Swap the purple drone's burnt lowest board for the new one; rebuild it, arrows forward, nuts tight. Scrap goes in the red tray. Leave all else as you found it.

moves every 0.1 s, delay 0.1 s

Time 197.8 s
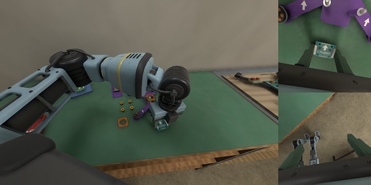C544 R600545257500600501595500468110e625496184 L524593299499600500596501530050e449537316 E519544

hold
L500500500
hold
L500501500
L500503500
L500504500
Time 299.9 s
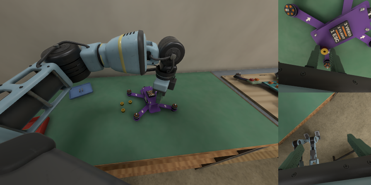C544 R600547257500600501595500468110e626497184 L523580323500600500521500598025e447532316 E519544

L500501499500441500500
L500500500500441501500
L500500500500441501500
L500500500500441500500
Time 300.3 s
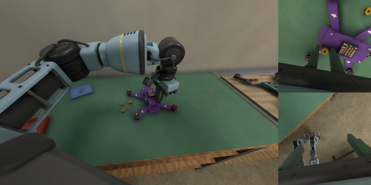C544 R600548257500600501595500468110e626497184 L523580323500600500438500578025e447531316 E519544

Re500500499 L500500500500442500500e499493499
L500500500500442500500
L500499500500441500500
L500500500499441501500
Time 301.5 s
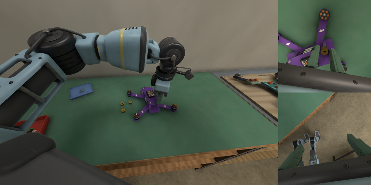C544 R600548257500600501595500468110e626497184 L523581323500600500471500404025e446524315 E519544

hold
L500500500500500500489
hold
hold
hold
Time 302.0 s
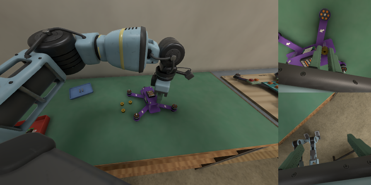C544 R600548257500600501595500468110e626497184 L523581323500600500471500404017e446524315 E519544

L500500500500513500496
L500500500500537500500
L500500500500553500500
L500500500500558500500
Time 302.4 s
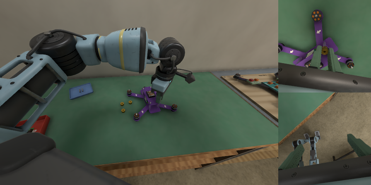C544 R600548257500600501595500468110e626497184 L523581323500600500431500428016e446526315 E519544

L500500500500559499500
L500500500500558499500
L500500500500559499500
L500500500500559499500
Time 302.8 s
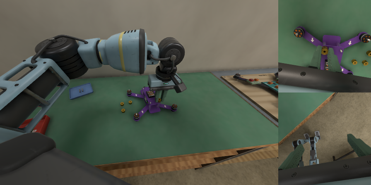C544 R600548257500600501595500468110e626497184 L523581323500600500400500507016e446529316 E519544

L500500500500559499500e500504501
L500500500500559499500
L500500500500559499500
L500500500500559499500
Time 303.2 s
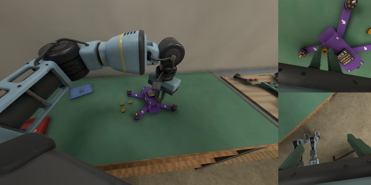C544 R600548257500600501595500468110e626497184 L523581323500600500442500581016e446531316 E519544

L500500500500558499500
L500500500500559499500e499501500
Re500501500 L500500500500559499500
L501500500500559499500
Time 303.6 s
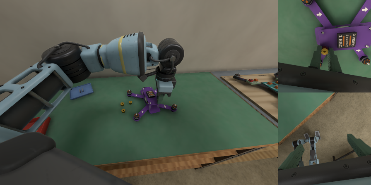C544 R600548258500600501595500468110e626497184 L523581323500600500525500597016e446533317 E519544

L500500500500559500500
L500500500500559500500e502501500
L500500500501559500500
L500500500501558499500
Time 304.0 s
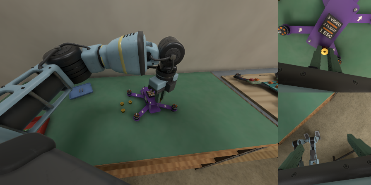C544 R600547257500600501595500468110e626497184 L523580323500600500590500543016e447534317 E519544

L500500500500559499500
L500500500500559500500
L500500500500559500500e501501500
L500500500500558499500
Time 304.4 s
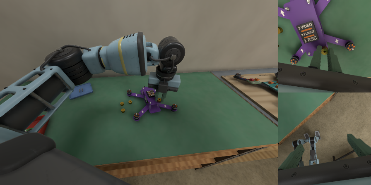C544 R600547257500600501595500468110e626497184 L523580322500600500591500458016e447535317 E519544

L500500500500558499500
L499500500500559499500
L499500500500546500500
L500499500500522500500
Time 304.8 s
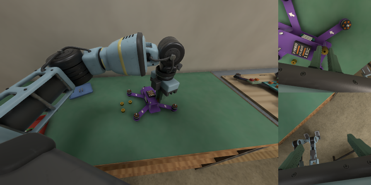C544 R600547257500600501595500468110e626497184 L523580322500600500533500406016e447537317 E519544

L500499500500506500500
hold
hold
L500500500500500500510
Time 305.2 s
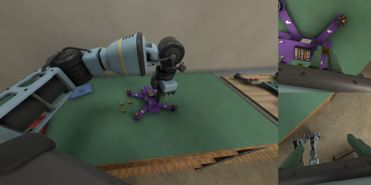C544 R600547257500600501595500468110e626497184 L523580322500600500527500404016e447537317 E519544

L500500500500500500509
hold
hold
L500500500500487500500
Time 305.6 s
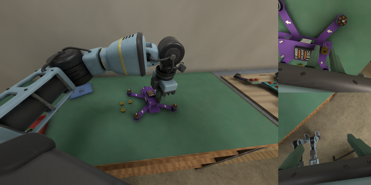C544 R600547257500600501595500468110e626497184 L523580322500600500527500404025e447537317 E519544

L500500500500463500500e499496500
L500500500500447501500
L500500500500442501500
L500499500500441500500
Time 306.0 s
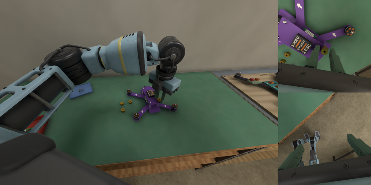C544 R600547257500600501595500468110e626497184 L523580322500600500582500443025e447535317 E519544

L500500500500441500500
L500500500499441500500
L500500500499441500500e498493499
Re501498500 L500500501500441501500
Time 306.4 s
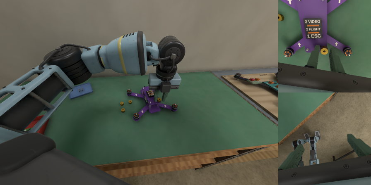C544 R600548257500600501595500468110e626497184 L523581323500600500596500526025e447535317 E519544

L500500500500441501500
L499502499499442501500
L500498500500442500500
L500501500500441500500e499495500
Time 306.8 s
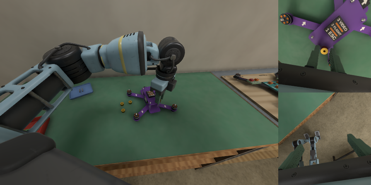C544 R600547257500600501595500468110e626497184 L523581323500600500542500591025e447534317 E519544

Re500500500 L500500500500441500500
L500499500500441501500
L500499500500441501500
L500502500500441501500
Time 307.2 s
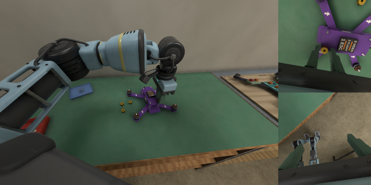C544 R600548257500600501595500468110e626497184 L523581323500600500447500585025e447531316 E519544

L500500500500442500500
L500500500500442500500
L500500500500441501500
L500499500500441501500
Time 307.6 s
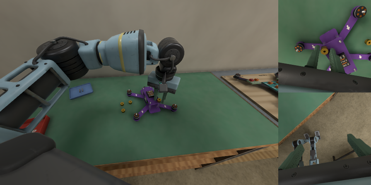C544 R600547257500600501595500468110e626497184 L523581323500600500403500525025e446529316 E519544

L500500500500441500500
L500500500500441500500
L500500500500441500500
L500500500500441501500e501491498
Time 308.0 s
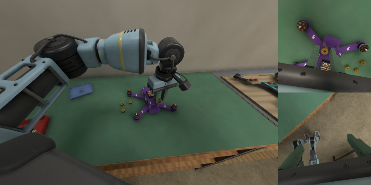C544 R600547257500600501595500468110e626497184 L523581323500600500419501441025e446527316 E519544

L500500500499441501500
L501500500500454500500
L500500500500477500500
hold
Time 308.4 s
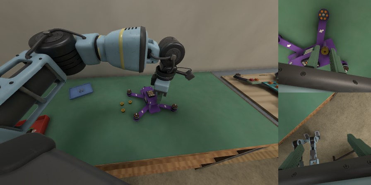C544 R600547257500600501595500468110e626497184 L523580323500600500470500405025e446524315 E519544

L500500500
hold
L500500500500501500483
hold
L500500500500500500500
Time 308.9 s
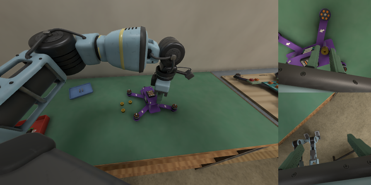C544 R600547257500600501595500468110e626497184 L523580323500600500470500405017e446525315 E519544

hold
L500501500
L500502500
L500503500500511500500
L500503500500531500500
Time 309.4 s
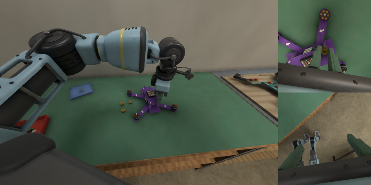C544 R600547257500600501595500468110e626497184 L523580323500600500465500406017e446525315 E519544

L500503500500545500500
L500503500500549499500
L500503500500550499500
L500503500500550499500
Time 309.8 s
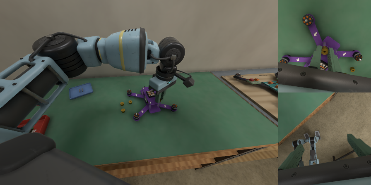C544 R600547257500600501595500468110e626497184 L523580323500600500413500451017e446528316 E519544

L500503500500543499500
L500503500500530499500e498500500
L500503500500521500500
L500503500500518500500
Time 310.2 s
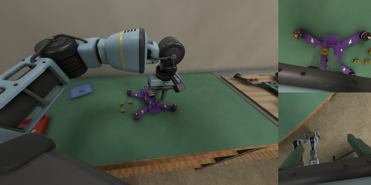C544 R600547257500600501595500468110e626497184 L523580322500600500400500497017e446528316 E519544

L500503500500517499500
L500503500500517499500
L500503500500519500500
L500503500500522500500
